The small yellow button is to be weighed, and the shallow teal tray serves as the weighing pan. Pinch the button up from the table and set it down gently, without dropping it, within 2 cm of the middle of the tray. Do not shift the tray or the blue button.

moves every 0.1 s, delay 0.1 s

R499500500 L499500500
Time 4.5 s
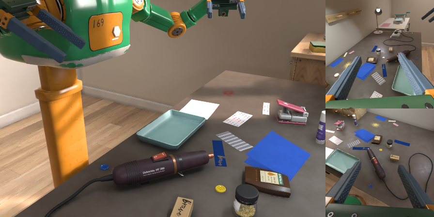C524 R462528379580560490485504401080e377524400 L546521464487521403401500513080e513537530

R504501498
R511503495500501501500
R520505490500502502500
R529506485500503502492
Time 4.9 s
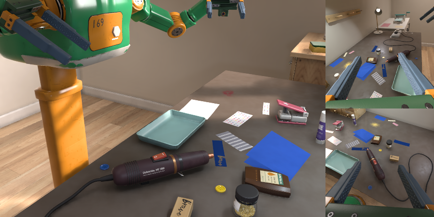C524 R465529378579561490484504401080e378522398 L546521464487521403401500513080e513537530

R536508483500504502500
R540510482500504503493
R543512482500504503500
R545512483500505502493
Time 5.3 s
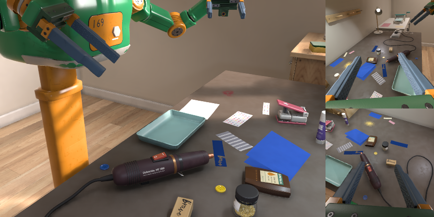C524 R481533370575565487480504402065e387514383 L546521464487521403401500513080e513538530

R545513484500505502500
R544514486499505502493
R543517487499505502500
R543520489500505502493e548506486
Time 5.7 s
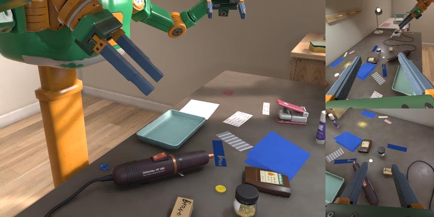C524 R501539364571569483474504404051e408513369 L547521464487522403401500513080e513538530

R541523492500505502500e545505491
R540526496499505502500
R536530500499504502500
R532535504500504503500
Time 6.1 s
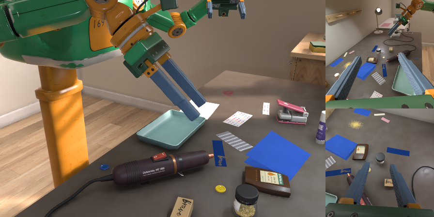C524 R519550361566572480468503405044e428516365 L547521464487522403401500513080e513538530

R526539507500504503500
R520542510500504502500
R513546512500504502500
R507548512500505503500
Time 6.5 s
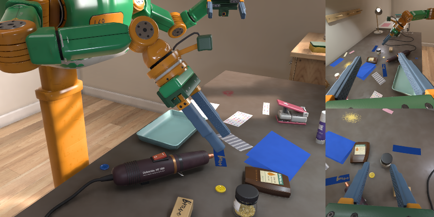C524 R530568364561576476462502407044e442523367 L547521464487522403401500513080e513537530

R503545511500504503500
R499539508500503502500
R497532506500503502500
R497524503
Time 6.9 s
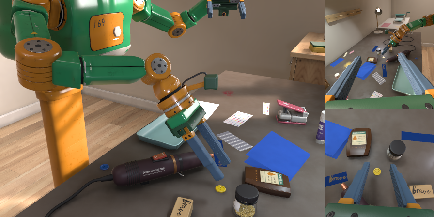C524 R532586368556578473457500410044e448531371 L547521464487522403401500513080e513537530

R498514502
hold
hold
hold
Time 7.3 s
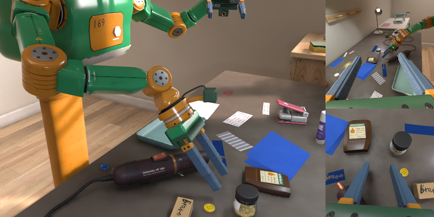C524 R531591369556578473456500410044e449534373 L547521464487521403401500513080e513538530

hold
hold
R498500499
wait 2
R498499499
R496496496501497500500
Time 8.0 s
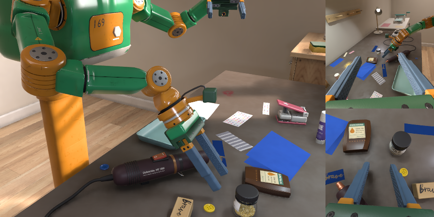C524 R531591369556579473456500410044e449534372 L547521464487521403401500513080e513538530

R493493491501494501500
R489492483500489501500
R486492478500486501500
R486497477501486501500
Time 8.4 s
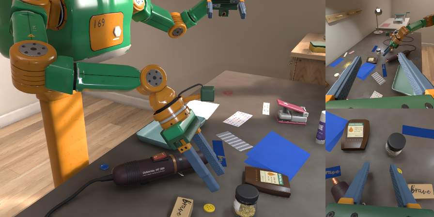C524 R529589365557579478465500406044e445532370 L547521465487521403401500513080e513538530

R488502478501487500500e488492495
R493507484500489500500e496496498
R497508491499492500500
R499506497
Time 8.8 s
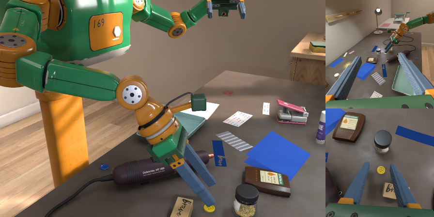C524 R524589356559580490483501401044e439528367 L547521464487521403401500513080e513538530

R499502500
hold
hold
R499500500500500500497
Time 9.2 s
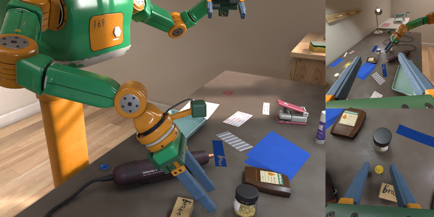C524 R524591355559580492487500401044e440529368 L547521464487521403401500513080e513538530

R500502500500500500497
R501503500500500500497
R501504500500500500497
R501504500500500500497
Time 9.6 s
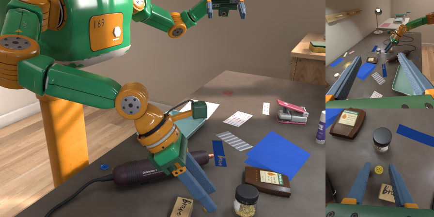C524 R525592355559580492487500401039e440529368 L547521464487521403401500513080e513538530

R501505501500500500497
R500505501500500499497
R499504500
R499503500
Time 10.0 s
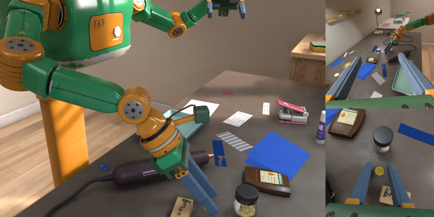C524 R526594355559580492487500401033e442531368 L547521464487521403401500513080e513538530

R499503500
R499503500
R499503501
R499503501
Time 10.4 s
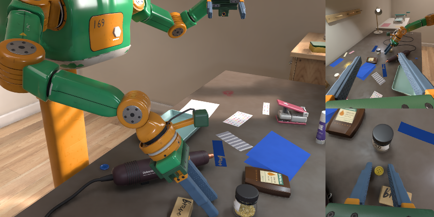C524 R526595355560580492487500401033e442531369 L547521464487521403401500513080e513538530

R499503500
R499500500
hold
hold
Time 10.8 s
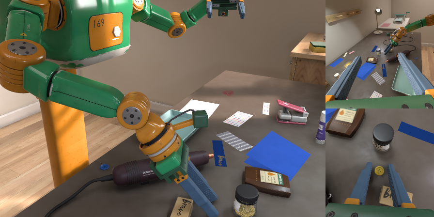C524 R526596355560580492487500401033e442532369 L546521465487521403401500513080e513538530

hold
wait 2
R499500500500500500497
hold
R499500500500500500497
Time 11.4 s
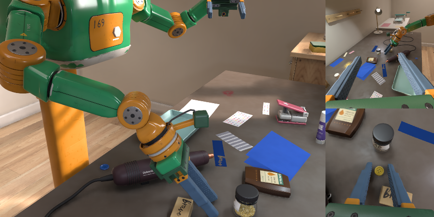C524 R526596355560580492487500401033e442531369 L547521464487521403401500513080e513538530

hold
R499499501500500500497
hold
R499500500500500500497
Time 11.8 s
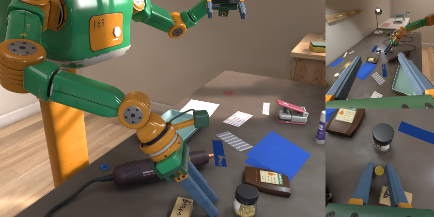C524 R526595355560580492487500401027e442531369 L547521464487521403401500513080e513538530

hold
R499500501500500500497
hold
R499499500500499500497
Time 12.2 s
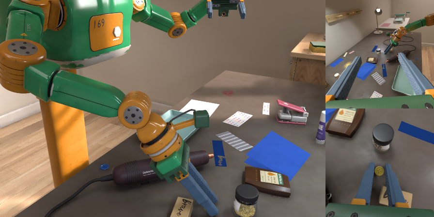C524 R526596355559580492487500401021e442531369 L547521464487521403401500513080e513538530

hold
R499500500500500500497
R498500501500501500497
R498500501500500500497
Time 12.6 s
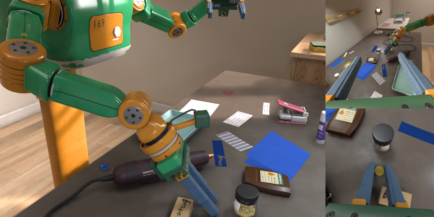C524 R526596355559580492487500401021e442531369 L547521464487521403401500513080e513538530

R499500500500500500497
R499500500500500499497
R499499501500500499497
R499499501500500500497
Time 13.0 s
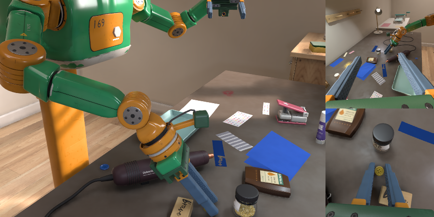C524 R526596355560580492487500401021e442531369 L547521464487521403401500513080e513538530

R499500500500500500497
R499500500500500500497
R499499500
R499493502500499500497
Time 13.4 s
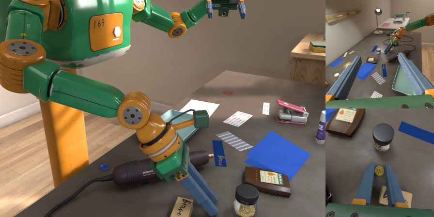C524 R526596355560580492487500401021e442531369 L547521464487521403401500513080e513538530

R498487504500499500497
R497478509500498500497
R496471515500497500497
R494467525500496500497
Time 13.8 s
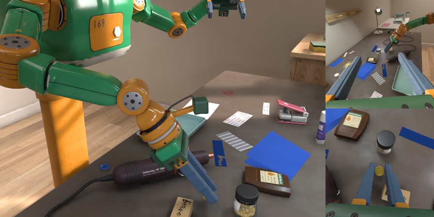C524 R525589358560580493489500401021e440529368 L547521464487521403401500513080e513538530

R492467534501496500497
R490472540501496500497
R490477544501495501497
R490483548501495501497
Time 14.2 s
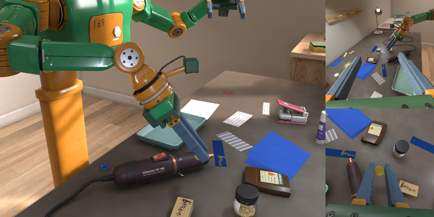C524 R522575372560580496494500400021e436524366 L547521464487521403401500513080e513538530

R489488550501495500497
R489493551501495500500
R488497552501495501500
R488502551501495501500
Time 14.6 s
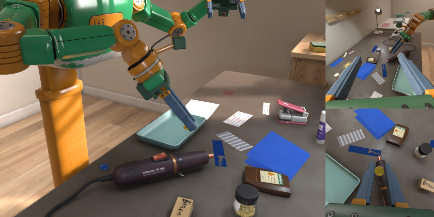C524 R518571393560580500500500400021e437523366 L547521464487521403401500513080e513538530

R488507550501495501500e524506508
R489512550501495501500
R489517549501495500500
R489523546501495500500
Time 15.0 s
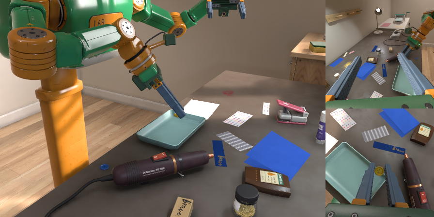C524 R514574414560580504507500400021e447526369 L547521464487521403401500513080e513538530

R489527540501495500500
R491529531501495500500
R494528521501496501500
R496523511
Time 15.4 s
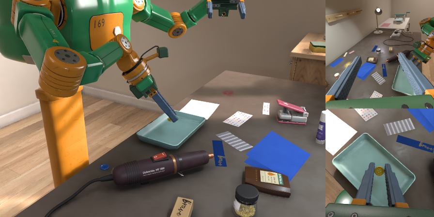C524 R511586429559580508513500401021e455537377 L547521465487522403401500513080e513538530

R496517506500498500500
R497509502500499500497
R498503501500499500497e502498500
R499500500500500500497
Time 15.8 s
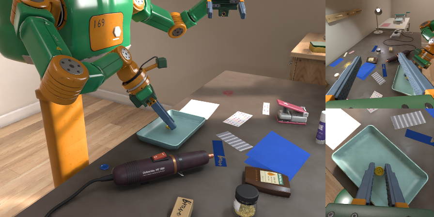C524 R510592432559580509515500401021e455541379 L547521464487521403401500513080e513538530

R499500500500500500497
R499500500500500500497
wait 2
R499501499
R499503499
R499504499501500499500
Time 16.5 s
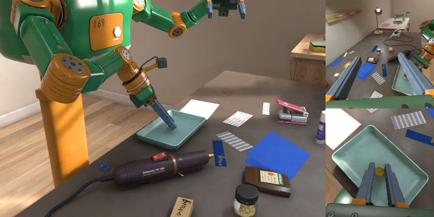C524 R510592432559580509515500401021e456540379 L547521464487521403401500513080e513538530

R499503500
R499502500
R499502500
R499503500
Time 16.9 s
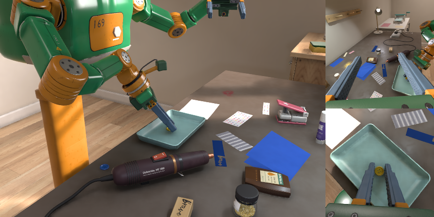C524 R510593432559580510515501401021e455541379 L547521464487521403401500513080e513538530

R499503499
R498503499
R498503500
R499503500
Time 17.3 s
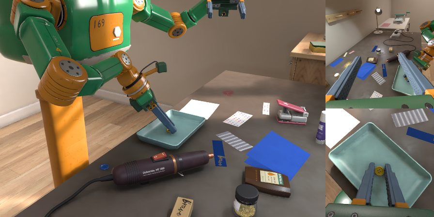C524 R510594432559580510515501401021e454542379 L547521464487521403401500513080e513538530

R499500500
hold
hold
hold
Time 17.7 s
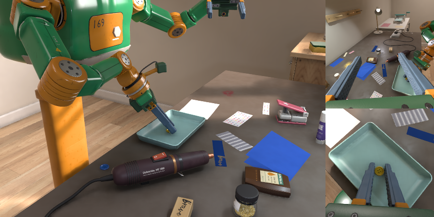C524 R510595432559580510515501401021e454542379 L547521464487521403401500513080e513538530

hold
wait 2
R499499500
hold
hold
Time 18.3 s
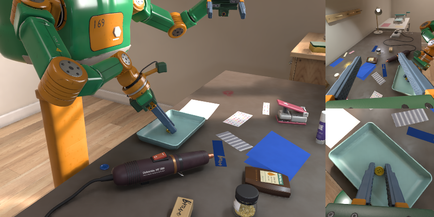C524 R510594432559580510515501401021e454542379 L547521464487521403401500513080e513538530

hold
R498500499500500500514
R498500499500500500507
R499500500
hold
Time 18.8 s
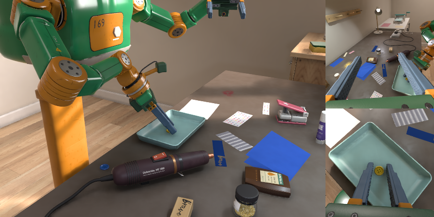C524 R510594432559580510515501401028e454542379 L547521464487521403401500513080e513538530

R499496500
R499489500
R501480500500500500532
R503471500
